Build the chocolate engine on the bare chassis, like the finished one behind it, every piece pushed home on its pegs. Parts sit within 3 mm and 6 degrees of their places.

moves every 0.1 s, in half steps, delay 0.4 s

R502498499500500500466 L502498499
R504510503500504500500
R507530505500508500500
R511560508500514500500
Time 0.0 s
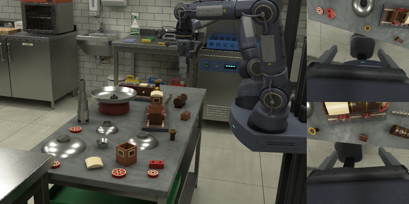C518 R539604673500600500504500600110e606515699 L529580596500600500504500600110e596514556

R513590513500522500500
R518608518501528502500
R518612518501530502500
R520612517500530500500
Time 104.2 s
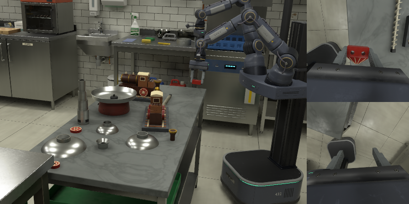C518 R579600860500600500475500597077e651514873 L567636758491597476406500534053e637535763

B479444570
B479444571
B479444571
B481449564
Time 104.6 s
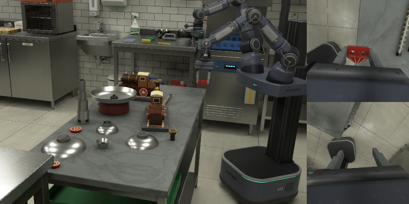C518 R575600859500600500462500593077e646514881 L578635757494597475402500520053e645535771

B483455557
B486466544
B490477530
B495488516
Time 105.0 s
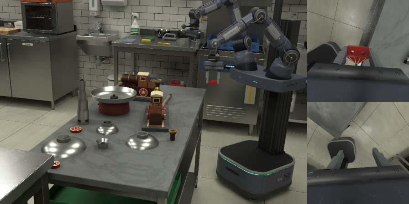C518 R568600858500600500444500583077e633514894 L593636758500597474400500499053e655535785

B498494507
B497491510
B495482522
B493474533
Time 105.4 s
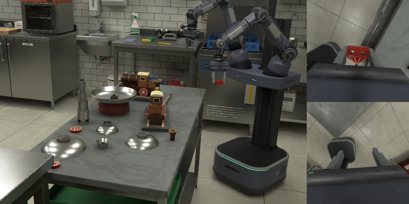C518 R565600856500600500434500575077e624514900 L601636760503597474401500487053e661535796

B490466543
B488459551
B488452559
B487446567
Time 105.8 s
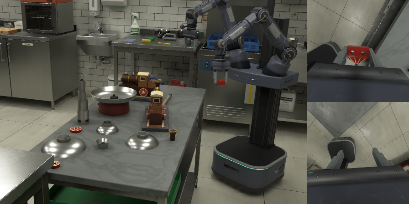C518 R563600854500600500430500572077e621514902 L604636760504597475402500482053e662535799

B486442571
B485439577
B485436580
B484435581
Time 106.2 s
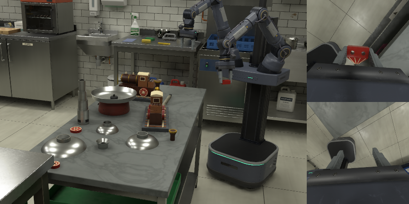C518 R558600850500600500420500560077e607514906 L613635764508597475406500467053e664535811

B484436580
B485438577
B486440574
B487444569
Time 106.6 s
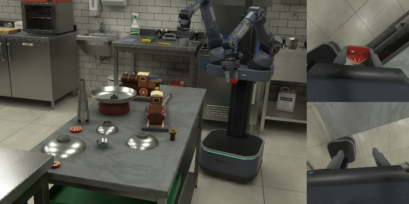C518 R551600842500600500408500539077e587514908 L625636771514597478416500446053e663535827

B488450562
B488456555
B489462549
B491469539
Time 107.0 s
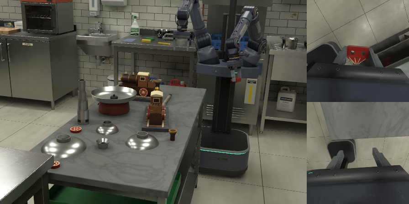C518 R546600833500600500401500517077e566514905 L634636781518597482431500428053e659535845

B494478527
B496486517
hold
B500496500
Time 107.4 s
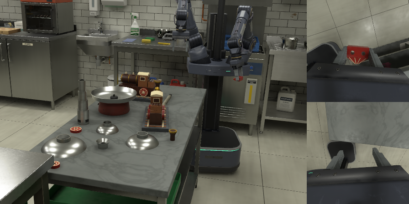C518 R544600826500600500400500501077e551514900 L639636789521597485443500418053e653535856

B501491497
B501483496
B500475494
B500468492
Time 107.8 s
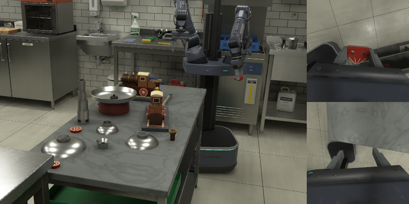C518 R543600824500600500400500497077e546514897 L640636791522597486447500415053e650535860

B501461490
B501456489
B501451488
B501446487
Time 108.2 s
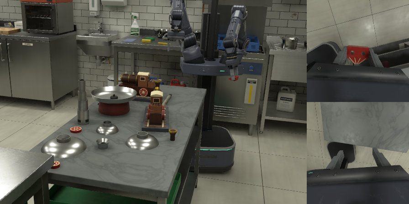C518 R534600824500600500400500499077e539514898 L630636790521597486445500416053e643535859

B501442486
B501438484
B501433483
B501432483
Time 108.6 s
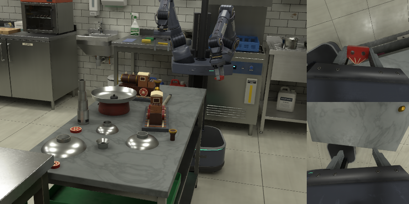C518 R510600827500600500400500502077e519514900 L605636789521597485443500418053e621535858

B501429482
B501428482
B501429482
B500428482
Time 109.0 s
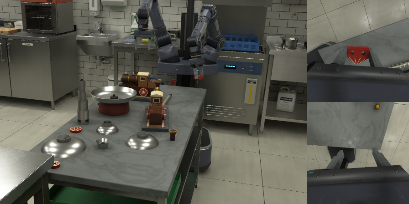C518 R477600831500600500400500507077e491514904 L570636789520597484439500421053e591535857

B500430482
B501432483
B501433483
B501436484
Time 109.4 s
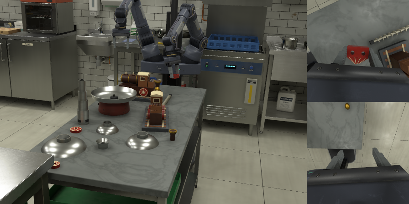C518 R441600838500600500401500512077e459514910 L531636791519597483434500425053e556535858

B501442485
B501446486
B501450488
B501456489
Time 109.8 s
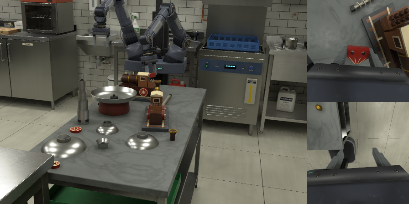C518 R406600847500600500402500517077e427514918 L494636795519597482431500428053e522535860

B501461490
B501468492
B500475494
B500483496
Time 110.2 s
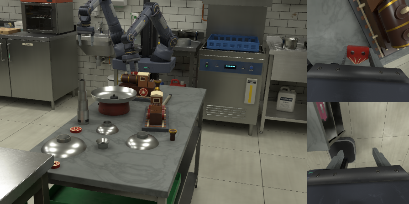C518 R380600855500600500402500521077e403514925 L466636799518597481428500431053e495535864

B500489497
hold
hold
hold
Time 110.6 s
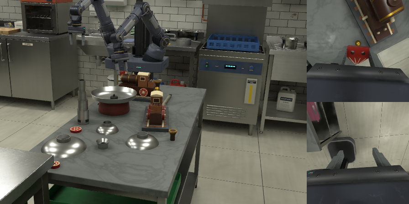C518 R365600860500600500403500524077e388514930 L450636802517597481426500433053e479535866

hold
hold
L487500493500494500500
L470504481500486500500
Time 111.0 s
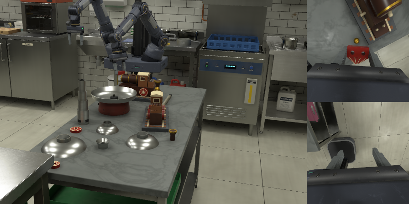C518 R363600861500600500403500524077e386514931 L448636803517597481426500433053e476535867

R503498501 L450510463500474500500
L441512445500464500500
L457514432498460501500
L487516426498460501500
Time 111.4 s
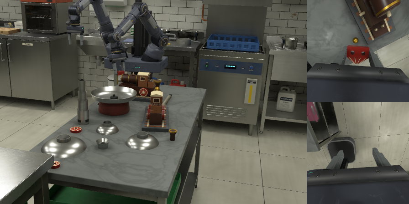C518 R363600861500600500403500524077e386514931 L446636801518597481428500431053e475536866

L522516424498460501500
L548518431498464501500
L545526452498472501500
L530538476498478501500
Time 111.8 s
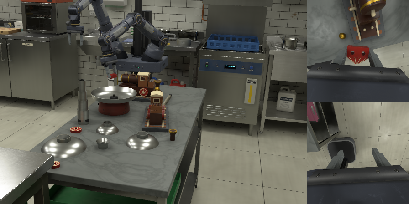C518 R363600861500600500403500524077e386514931 L435639789523597487449500414053e465553859

L518538491498488501500
L518536495500494500500
L513522498
hold
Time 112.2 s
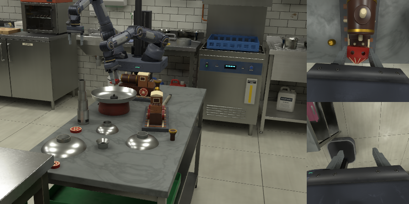C518 R363600860500600500403500524077e386514931 L443645776525597493472500404053e467573848

hold
hold
hold
hold
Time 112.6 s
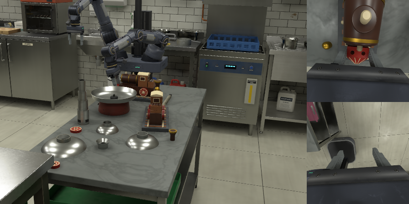C518 R363600861500600500403500524077e386514931 L446651775525597494476500403053e468579846

hold
L502498504
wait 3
L504502503
L504506503500498500500
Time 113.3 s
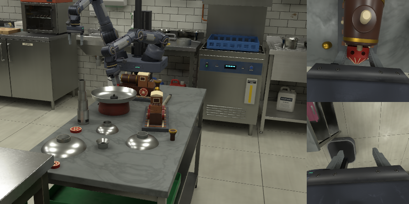C518 R363600861500600500403500524077e386514931 L446651775525597494476500403053e468579846

L504510503
L503512501
L503516501
L502520504
L502530504
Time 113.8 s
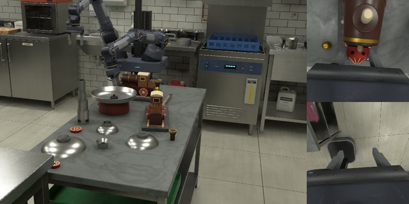C518 R363600861500600500403500524077e386514931 L446652775526597494477500403053e468579846

L502534504
L502530504
hold
hold
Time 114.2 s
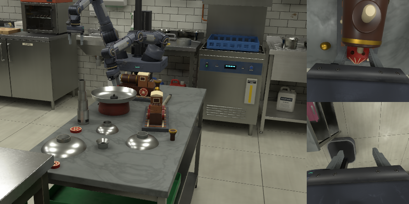C518 R363600861500600500403500524077e386514931 L446654775526596494477500403054e468581845

L502508504
L502496504
L502494504
hold
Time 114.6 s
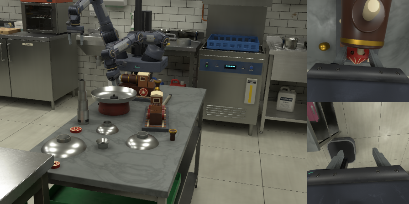C518 R363600861500600500403500524077e386514931 L446655775526596493477500403054e468582845

hold
hold
L502496504500500500514
hold
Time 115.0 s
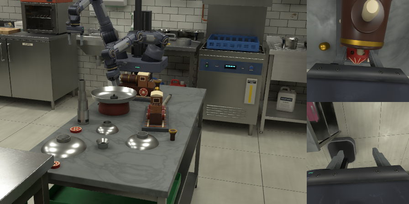C518 R363600860500600500403500524077e386514931 L446656775526596494477500403054e468581845

hold
hold
hold
hold
hold
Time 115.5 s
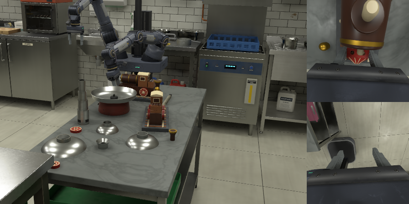C518 R363600861500600500403500524077e386514931 L446655775526596494477500403057e468581845

hold
L502482504
L501460502
L503434501
L504416503
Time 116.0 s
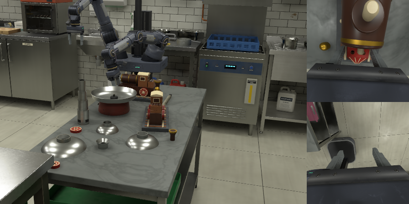C518 R363600861500600500403500524077e386514931 L446655775526596494477500403068e468581845

L504398504500502500500
L510390506500504500500
L523404515501514502500
L539428525502522504500
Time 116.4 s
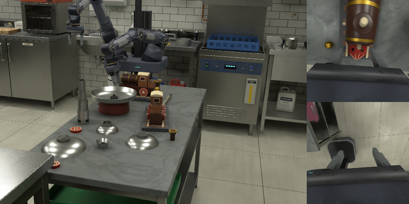C518 R363600861500600500403500524077e386514931 L446645775526596494477500403068e469577846

L550440533501528506500
L564448542503538505500
L577458551504548507500
L588468559506556508500
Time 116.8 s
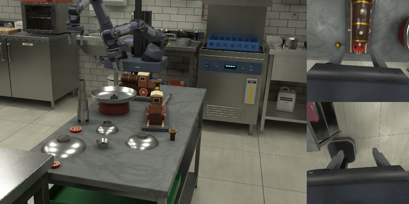C518 R363600861500600500403500524077e386514931 L449624777524597492470500405068e471563849

L594472562508558507500
L595474564508558507500
L596476566510560506500
L596476566511560504500
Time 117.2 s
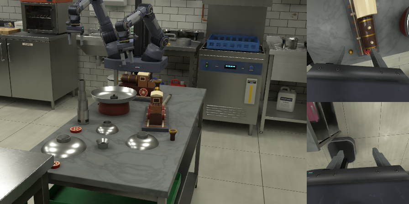C518 R363600861500600500403500524077e386514931 L463614786516598488442499419068e484537860

L596474566511560504500
L599474567511560504500
L599474567510560502500
L595474564511560499500
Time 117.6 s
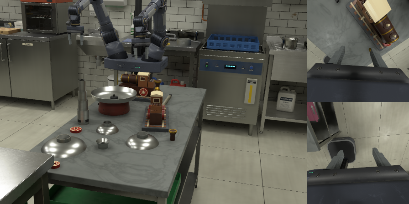C518 R363600861500600500403500524077e386514931 L484609799506599489412499452068e507522871

L587476561511556499500
L568482546509542500500
L548488532506528499500
L524494517504514498500
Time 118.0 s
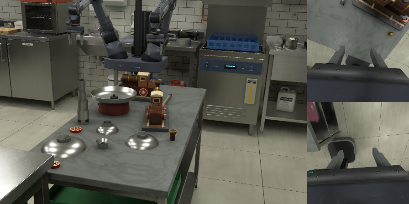C518 R364600861500600500403500524077e386514931 L505603813500600494400500495068e526516884

hold
hold
hold
hold
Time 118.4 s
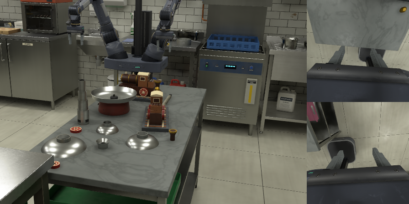C518 R364600861500600500403500524077e386514931 L518600822499600500403499523068e534515894

hold
L498498501
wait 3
B500499501
B500497505
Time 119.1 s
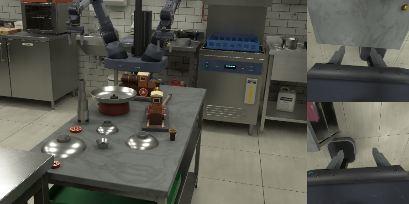C518 R364600861500600500403500524077e386514931 L518600822500600500403500524068e534515894

L499500503 B500494512
B500490519
B500486526
B500482532
B501479538
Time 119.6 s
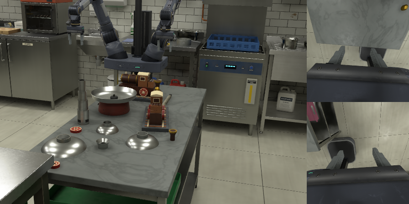C518 R364600860500600500403500523077e385514930 L518600822500600500403500523068e534515895

B501476544
B501472551
B501469557
B502467561
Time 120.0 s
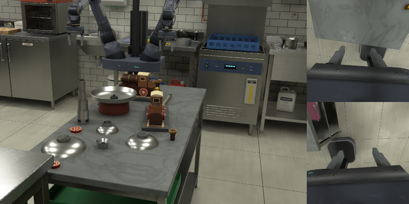C518 R365600854500600500401500516077e381514926 L522600828500600500401500516068e531515901

B502464566
B502462570
B503460574
B503458576
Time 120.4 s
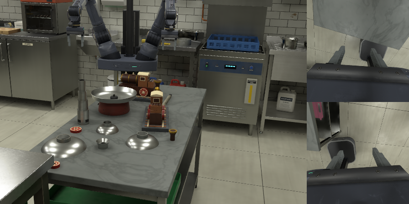C518 R367600842500600500400500501077e373514915 L527600839500600500400500501068e526515913

B503456580
B503456581
B503455584
B503455583
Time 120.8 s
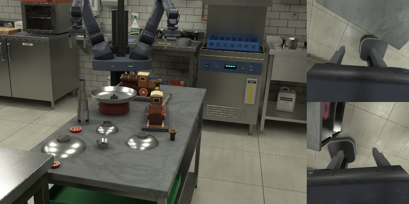C518 R375600826500600500402500481077e365514899 L531600856500600500402500480068e515515928

B503453586
B503455583
B503454584
B503454584
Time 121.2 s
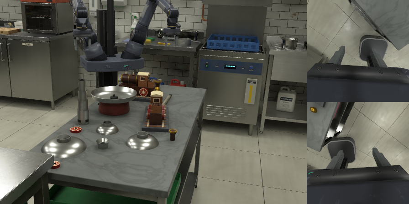C518 R387600809500600500410500457077e360514878 L531600877500600500410500457068e498515943

B503456582
B503458578
B503458577
B503459574
